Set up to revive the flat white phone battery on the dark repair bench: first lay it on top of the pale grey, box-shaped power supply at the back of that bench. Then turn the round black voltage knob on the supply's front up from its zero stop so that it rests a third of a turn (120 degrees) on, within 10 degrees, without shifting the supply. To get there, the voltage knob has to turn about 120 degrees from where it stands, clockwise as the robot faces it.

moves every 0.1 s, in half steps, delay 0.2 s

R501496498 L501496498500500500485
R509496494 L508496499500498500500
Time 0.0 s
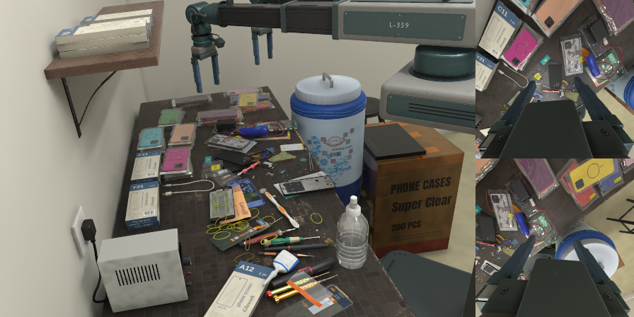C529 R513622672500600500559500581080e533559657 L463622603501600500559499581080e483559588

R523496490 L520496500500494500500
R549496479 L543496500500490500500
R575496467 L567496501500482500500
R592496455 L584496501500478500500
R596496447 L589496502500476500500
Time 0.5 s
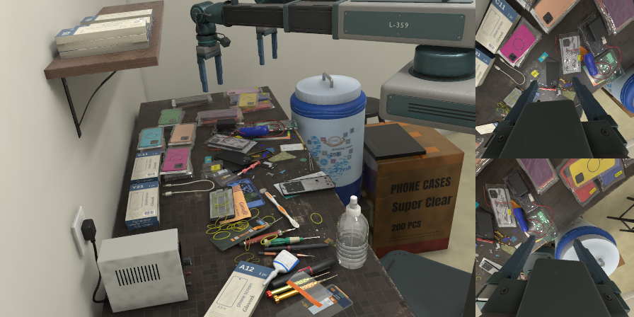C529 R519622669500600500559500581080e537559655 L469622603501600500554500584065e487559588

R591496443 L587496501500476500500
R588496441 L588496504500478500500
R584496436 L588496504500478500500
R582496432 L586496503500476500500
R577496428 L587496501500476500500
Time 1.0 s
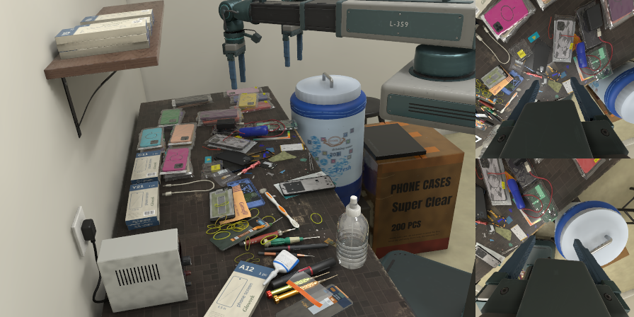C529 R543622655500600500559500581080e561559641 L491622604500600500535500593065e508559587

R575496424 L586496500501478498500
R571496420 L586496503501478498500
R567496418 L583496503500478500500
R564498416 L583498503500478500500
R562498412 L582498502500478500500
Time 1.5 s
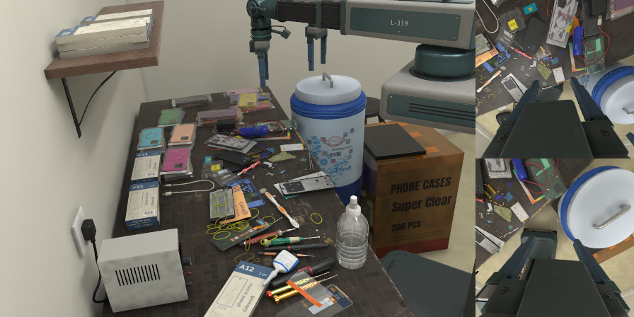C529 R562622636500600500559500581080e581559622 L513622604500600500515500599065e528559586

R550498425 L567498501501482498500
R532498449 L546498499501488498500
R516498472 L524498501500494500500
L510498500500498500500
hold
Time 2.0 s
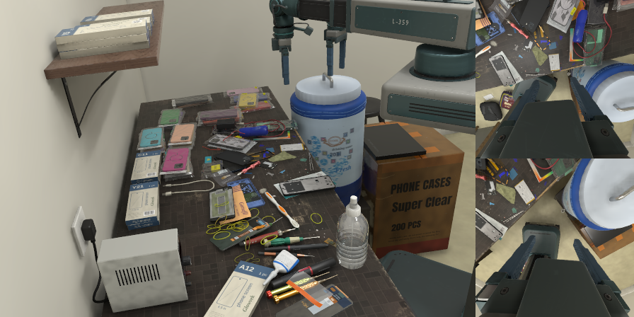C529 R574622618500600500559500581080e595559605 L530622605500600500500500600065e544559585

hold
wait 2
R501498498 L501498498
R501504498 L501504498
R501514498e500516500 L501514498e501516498
R501524498e500526500 L501524498e501526498
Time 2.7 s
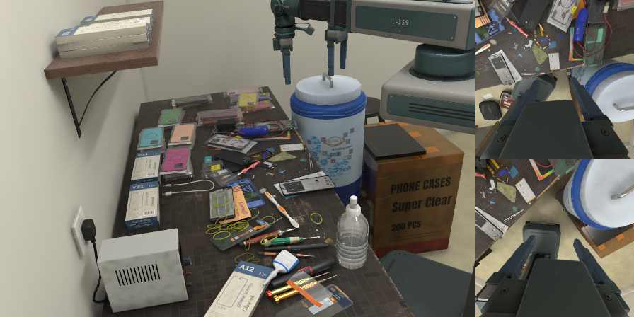C529 R575622617500600500559500581080e596559604 L530622605501600500499500600065e545559585

R501534498e500536500 L501534498e501536498
R501544498e500542500 L501544498e501542498
R501552498e500546500 L501552498e500546500
R501558498e500546500 L501558498e500546500
R501556498e500546500 L501556498e500546500
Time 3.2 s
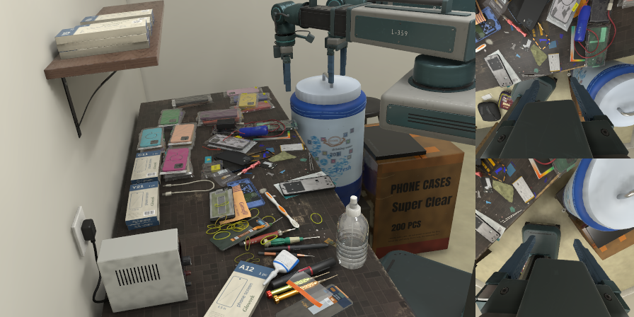C529 R575628617500600500559500581080e596566604 L530628605501600500499500600065e545566585

R501556498e500546500 L501556498e500546500
R501558498e500546500 L501558498e500546500
R501558498e500546500 L501556498e500546500
R501556498e500546500 L501556498e500546500
R501556498e500546500 L501556498e500546500
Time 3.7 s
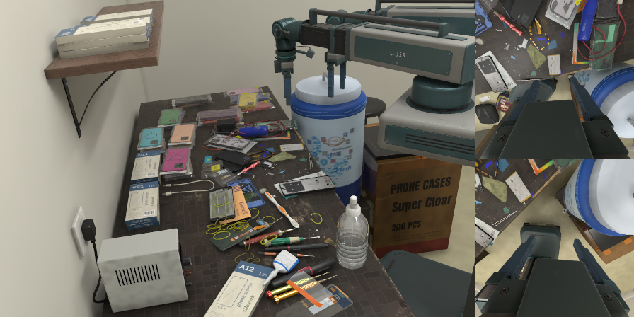C529 R575642617500600500559500581080e596579604 L530642605501600500499500600065e545579585

R500558500e500546500 L501558498e500546500
R500558500e500546500 L500558500e500546500
R501556498e500546500 L500556500e500546500
R501558498e501546498 L503556500e500546500
R501558498e500546500 L503558500e501546498
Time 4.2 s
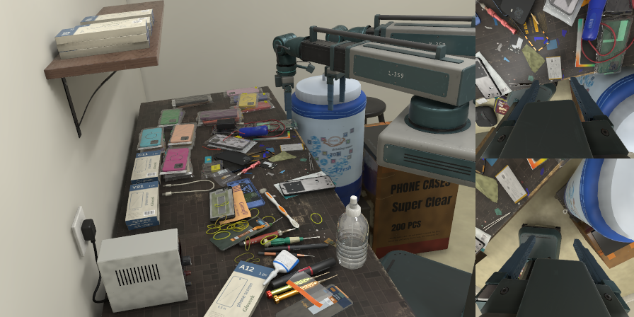C529 R575654617500600500559500581080e596592604 L530654605501600500499500600065e545592585

R501556498e500546500 L501556498e501546498
R503558500e500546500 L501556498e500546500
R501558498e500546500 L501556498e501546498
R501556498e500546500 L501556498e500546500
R501552498e500546500 L501552498e500546500
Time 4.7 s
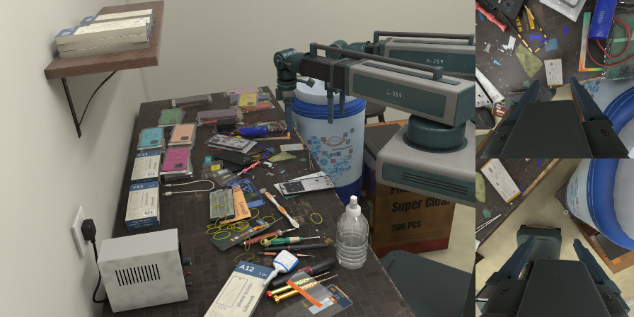C529 R575667617500600500559500581080e596604604 L530667605501600500499500600065e545604585

R500542500e500546500 L501542498e500546500
R500530500e500532500 L500530500e500532500
R501512498 L500512500
hold
hold
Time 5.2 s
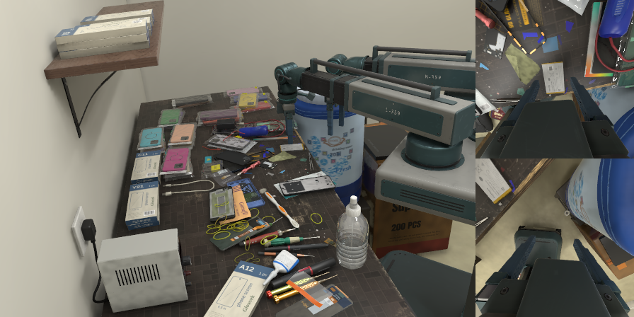C529 R575678617500600500559500581080e596615604 L530678605501600500499500600065e545615585

hold
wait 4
R500504500e500506500 L501504498e501506498
R500516500e500518500 L501516498e501518498
R501532498e500534500 L501532498e501534498
R501538498e501540498 L501538498e501540498
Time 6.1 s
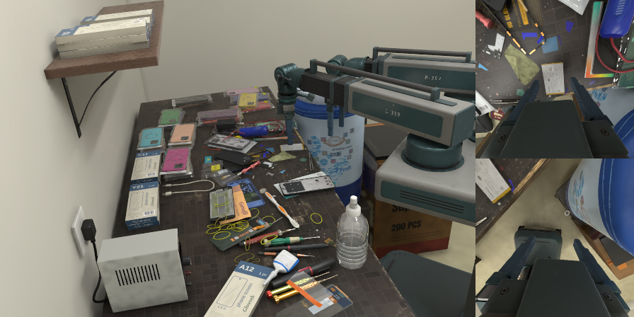C529 R575679617500600500559500581080e596616604 L530679605501600500499500600065e545616585

R501534498e500536500 L501534498e500536500
Re500520500 Le500520500
hold
L500496500
R500498500
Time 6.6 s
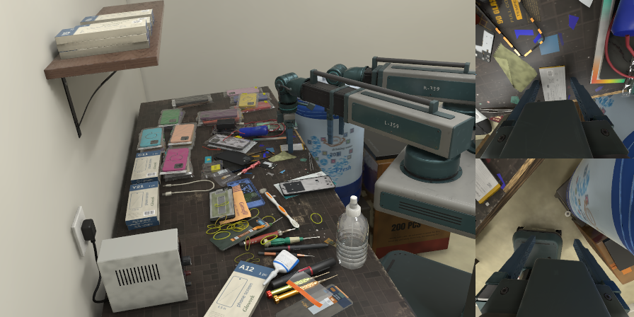C529 R575687617500600500559500581080e596624604 L530687605501600500499500600065e545624585

hold
L501498498500500500481
hold
hold
hold
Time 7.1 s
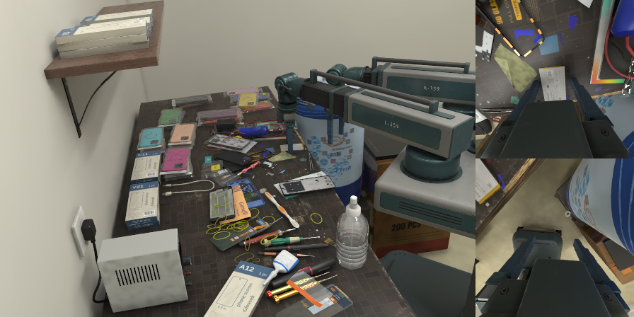C529 R575687617500600500559500581080e596624604 L530687605501600500499500600065e545624585

hold
hold
L503498500500500500496
hold
hold
hold
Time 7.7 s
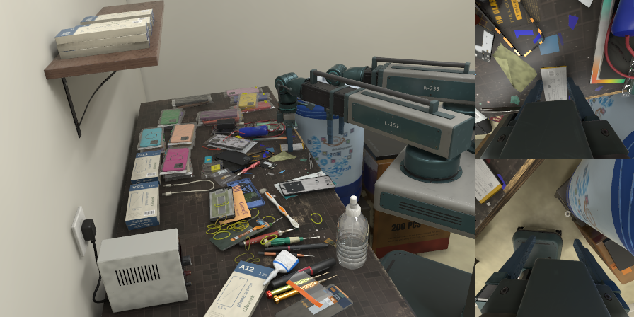C529 R575687617500600500559500581080e596624604 L530687605501600500499500600049e545624585

hold
hold
L501498498
hold
hold
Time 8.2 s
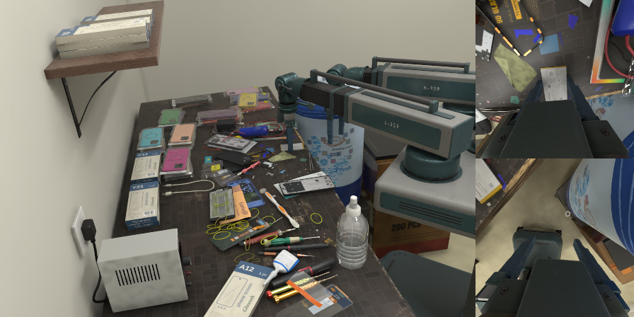C529 R575687617500600500559500581080e596624604 L530687605501600500499500600049e545624585

L501496498
R503490500e503494500 L501490498e501494498
R503480500e503482500 L501478498e501482498
R501466498e501468498 L501466498e501468498
R501454498e500460500 L501454498e501460498
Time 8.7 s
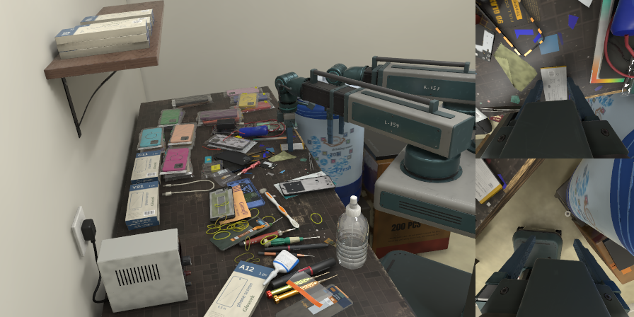C529 R575686618500600500559500581080e596623604 L531686605501600500499500600049e545623585

R501444498e500454500 L501442498e501454498
R501436498e500452500 L501436498e501452498
R501438498e500454500 L501436498e501454498
R501440498e500454500 L501440498e501454498
R501438498e500454500 L501436498e501454498
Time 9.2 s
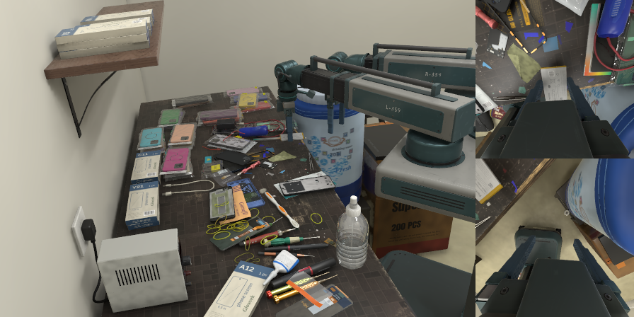C529 R575674617500600500559500581080e596613604 L531674605501600500499500600049e545613585

R500438500e500454500 L500438500e501454498
R500436500e500454500 L500436500e501454498
R501440498e500454500 L501438498e501454498
R501438498e501454498 L501438498e502454497
R501440498e500454500 L501440498e501454498
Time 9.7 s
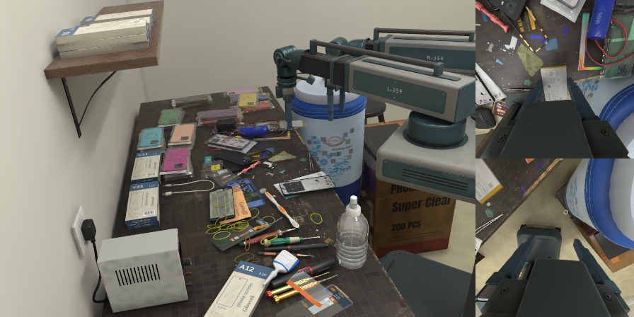C529 R575662618500600500559500581080e596600604 L530662605501600500499500600049e545600585

R501440498e500454500 L501440498e501454498
R501438498e500454500 L501438498e501454498
R501440498e500454500 L501440498e501454498
R501448498e500454500 L501448498e501454498
R501462498e500464500 L501462498e501464498
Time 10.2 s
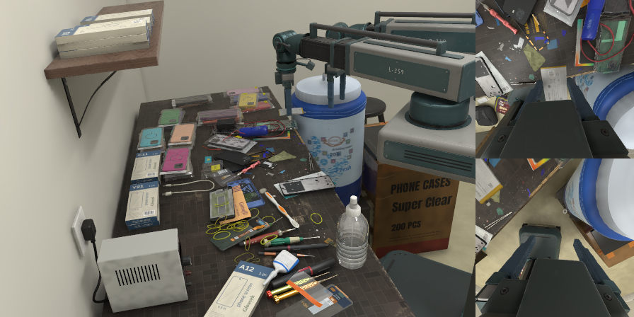C529 R575649617500600500559500581080e596588604 L530650605501600500499500600049e545588585

Re500484500 L501480498e501484498
R500496500 Le501498498
hold
hold
hold
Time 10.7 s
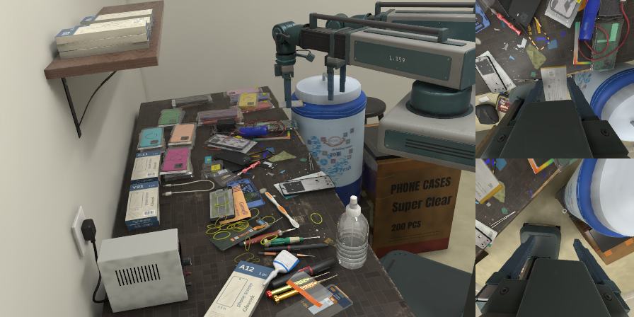C529 R575644617500600500559500581080e596581604 L530644605501600500499500600049e545581585

L499498484
L494498465
L488498430502498501500
L483498404
L481498390499498502500
L479498389
